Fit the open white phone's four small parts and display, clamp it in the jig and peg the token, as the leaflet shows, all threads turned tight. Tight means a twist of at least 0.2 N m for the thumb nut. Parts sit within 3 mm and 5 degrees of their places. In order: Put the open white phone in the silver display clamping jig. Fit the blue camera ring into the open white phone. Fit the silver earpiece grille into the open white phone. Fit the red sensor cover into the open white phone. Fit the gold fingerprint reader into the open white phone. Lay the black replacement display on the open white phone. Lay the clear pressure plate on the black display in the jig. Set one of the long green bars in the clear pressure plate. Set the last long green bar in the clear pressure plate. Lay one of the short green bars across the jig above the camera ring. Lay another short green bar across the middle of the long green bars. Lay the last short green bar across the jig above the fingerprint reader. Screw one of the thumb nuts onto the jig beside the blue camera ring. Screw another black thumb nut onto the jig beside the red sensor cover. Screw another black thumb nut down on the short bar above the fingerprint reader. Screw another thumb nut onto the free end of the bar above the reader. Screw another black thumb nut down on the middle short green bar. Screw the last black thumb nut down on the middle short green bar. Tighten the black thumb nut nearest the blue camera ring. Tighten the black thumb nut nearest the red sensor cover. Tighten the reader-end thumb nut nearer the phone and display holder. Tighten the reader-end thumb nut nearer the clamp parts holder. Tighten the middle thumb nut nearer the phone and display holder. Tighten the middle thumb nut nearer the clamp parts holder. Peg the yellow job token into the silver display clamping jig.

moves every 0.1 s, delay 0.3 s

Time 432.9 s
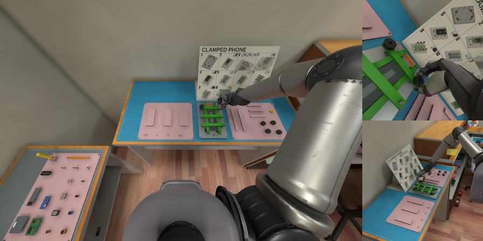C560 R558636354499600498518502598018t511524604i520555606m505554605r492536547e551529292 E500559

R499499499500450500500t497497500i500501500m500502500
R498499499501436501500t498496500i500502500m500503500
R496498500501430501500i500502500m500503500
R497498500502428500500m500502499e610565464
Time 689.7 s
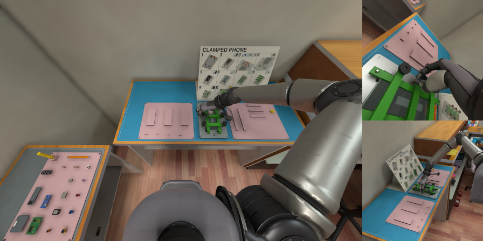C559 R532637338500600499404501528005t515536602i519545603m507562605r492535548e583546287 E500559

Rt500510496i499499500m498488497
Rt501500500i500500499m499500500
R501500506501492500500t500499500i500502500m500501500
R501500506501475500500t500498500i500503500m500502500
R501500505501458500500t500496500i500504501m500502500
R500500505501448500500t499488501i501509501m499504499r500499502
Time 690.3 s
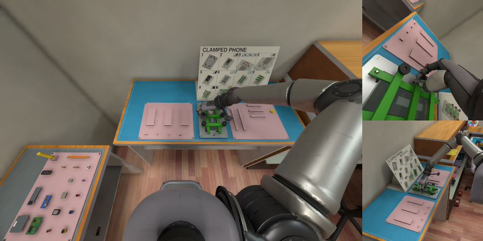C559 R532637339500600499404501527008t515535602i520546603m507565606r492536547e583546287 E500559

R499500504500453500500t498498501i500504502m498496499r500498508
R498500502500469500500t499512497i499496500m498489498r500499506
Rt501525490i498489497m499484496r500500502
Rt502525488i497487495m500486495r500500498
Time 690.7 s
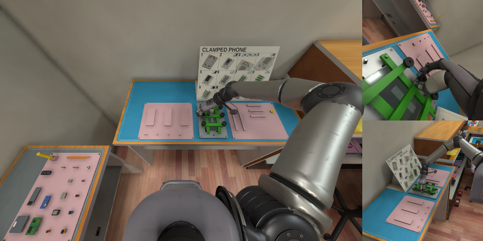C559 R532637339500600500402500479020t514527603i520552604m506567605r492534550e579552291 E500559

Rt502524488r500500498
Ri498490496m500486495r500500498
R498499501500508499500r500500498
R498499501500522499500r500500498
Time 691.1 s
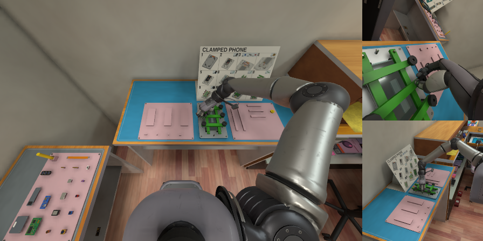C559 R532637339500600500406500466010t514533602i519549604m506562605r492534551e577554293 E500559

R498499501500535500500
R498499502501543500500t503524488m498485495r500501498
R499498504501539500500t499516492i499494498m498483494
R499499505501526500500t498515493i499494498
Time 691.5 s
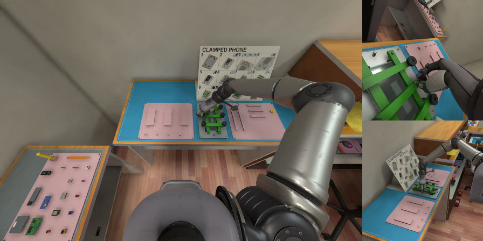C559 R532637338501600500401501483002t517539601i519545602m506562604r492534549e580552291 E500559

hold
R500499506501506500500t499518491i499493497r499501499
hold
Rt500517491m499483494
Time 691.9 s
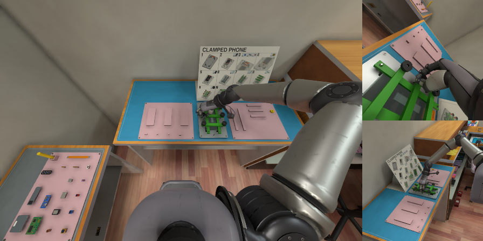C559 R532637339501600500401501516004t515537602i519545603m506562605r492535548e583548288 E500559

Rt499513494i499495498m499487496
R501500507t500504498i499498499m500495499
Rt500499500i500501500m499500500
R501500507t500498500i500502500m499502500
R500500506500499500500t499497500i500503500m499502500
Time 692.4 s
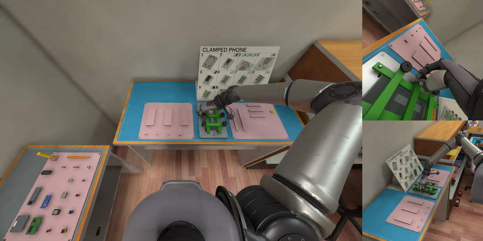C559 R532637338501600500401501517005t515537602i520545603m506563605r491536547e583548287 E500559

R500500505500487500500t499496500i500504500m500503499
R499500505500472500500t498486502i501512502m500505500r501499504
R499500505500461500500t498486502i501515502m500505500r501498505
R498499504500458500500t497498502i500503502m499496500r500498508
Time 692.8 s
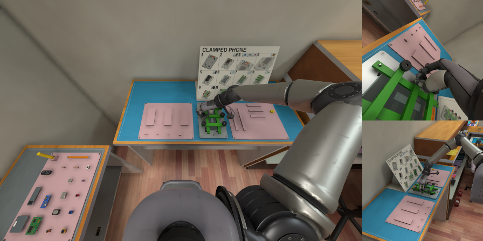C559 R533637339501600500401501514011t516534602i520547603m506567605r491536547e583548288 E500559

R497500502500468500500t498502501m499488500
Ri499500500m500488500
Rt499503500m500488500r500500501
Rt499503499i499496499m500499499
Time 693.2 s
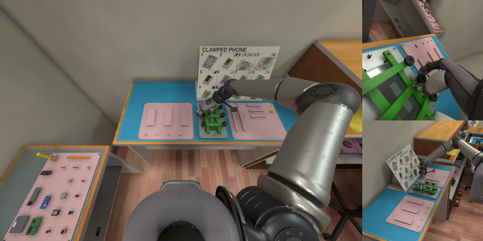C560 R532637339501600500404501473023t514526604i521557606m505565605r491534554e579553292 E500559

R501501500500499500500t500512496i498490498m500495498r500500498
R501501500500502500500t502522491i498485496m500490496
R500500500500514500500t503527487i498484495m500485495r500500497
R500500500500529500500t503525488m500485494
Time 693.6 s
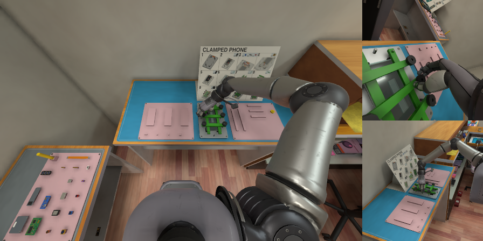C560 R532637339501600500406501467017t513529604i520555605m505561605r491534555e578554293 E500559

R499500500500540500500i497486495m500484494r500500498
R499500501500543500500m499483494r500500498
R500500502501533500500t506525488i497489496m499482493r500500498
hold
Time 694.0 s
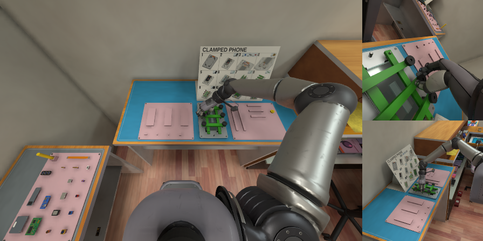C559 R532637339501600500401501489012t511532603i521550604m506562605r491534552e581552290 E500559

Rt511525488i498492497m498481493r500501498
hold
hold
Rt513524488i498493497r500501498
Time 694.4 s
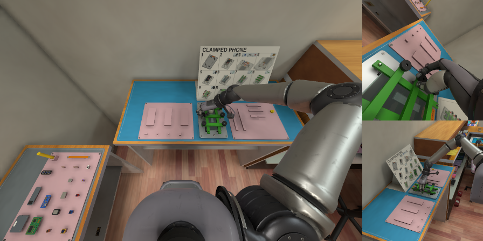C559 R532637339500600500401500516010t507532603i520547604m507563605r491534550e583548287 E500559

R500499504t507513495i499496498m499490497r500500499
Rt499500500i500499500m500499500r500500501
R499500504500494500500t499498500i500501500m500501500
R499500503500480500500t500497500i500502500m500502500
R499500503500466500500t501497500i500503500m500503500
R499500503500458500500t502490501i501509501m500505500r500499501
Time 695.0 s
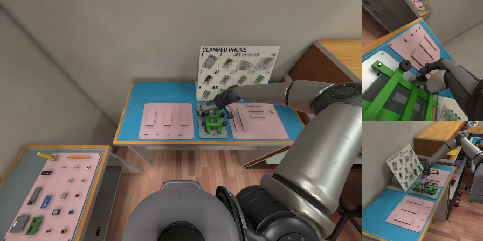C559 R532637339500600500401500516014t506531603i521549604m507565606r491535549e583548287 E500559

R499500502500462500500t506501500i498500500m498497499r500499506
R498500501500475500500t506514496i497493498m498489497r500499504
Rt506526490i496485496m498484496r500501500
Rt504526488i497484495m499486496r500500498
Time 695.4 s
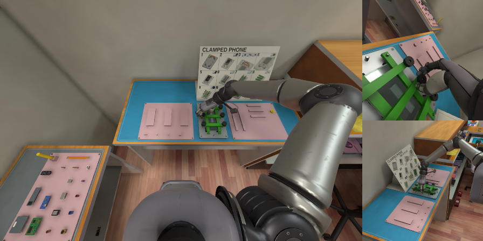C560 R532637339500600500403501476023t510526603i522555605m507568605r491534551e579553291 E500559

Rr500500498
Ri498487495r500500498
R498499500500508500500t503524488m500487496
R498499500500522500500r500501498
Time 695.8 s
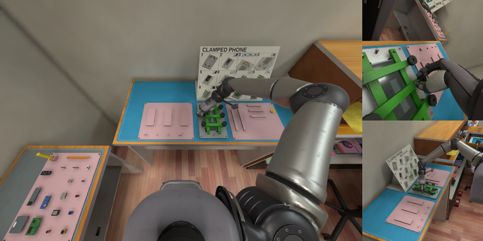C559 R532637339500600500406500466012t512532603i520550605m504562604r491534551e578554293 E500559

R498499500500535500500
R498499501500543500500r500501498
R498499501500539500500
R498499502501526500500t507524488i498491496m500485495r500501498
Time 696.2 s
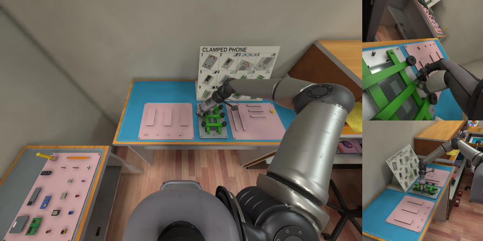C559 R532637339501600500401501483011t510532603i520548604m505563604r491535549e580553290 E500559

R499499503
R499499504t510524489i499494498m499484495
hold
hold
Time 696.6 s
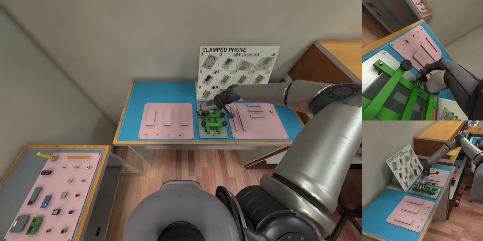C559 R532637339501600500401501516009t507533602i519545603m507564605r491536547e583549287 E500559

Rt508519492i498496498m498487496
Rt503506498i499499499m499495499
Rt500499500i500501500m500501500
R499499504500501500500t500498500i500502500m500502500
R499495504500497500500t500497500i500503500m500503500
R499491504500492500500t500496500i500504500m500503500
R501487504500486500500t503489501i500513501m499505500r500499504
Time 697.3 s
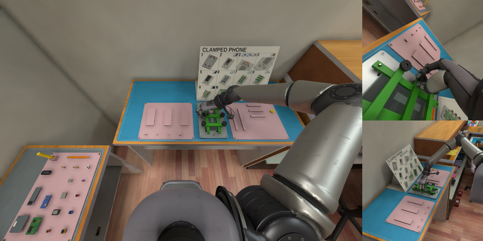C559 R532637339501600500401500517012t506531603i520546604m507565605r491536547e584548287 E500559

R505485503500482500500t504489501i500515501m499503500
R515488503500479500500t505492501i499514501m499500500r500499504
R526493501500478500500t503496501i498510500m499496500r500499504
R535497499500478500500t502498501i499501500m499494500r500499504
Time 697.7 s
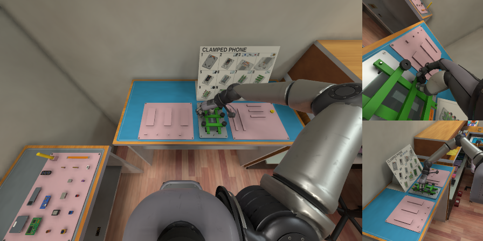C559 R533634339500600500400500504030t509522603i521558605m506570605r491535550e583549287 E500559

R540499498500478500500i500496500m500493500
R541499499500477500500m500494500r500499502
R541499499500477499500t501500500
R538500499500478499500
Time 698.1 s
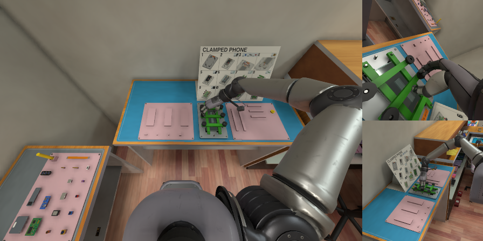C560 R541633339500600500401500483035t512518604i520565605m505566605r491534554e585552286 E500559

R534501499500479499500
R523505499500478500500
R512509499500478500500
R503511499500479500500
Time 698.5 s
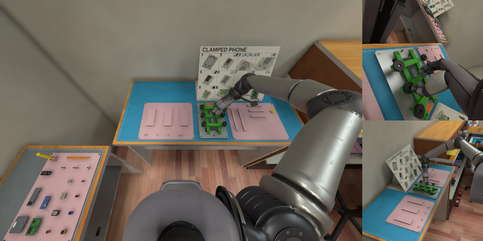C560 R555633339500600501409501459031t513518605i520561605m505561605r491533555e585555287 E500559

R500510500500483499500t500504500i500497500m500496500
R499507500500489499500t500511500i500489500m500489500
Rt500507499i499498500m500497499
R500501499500498500500t501514495i499495498m500494497r500501498
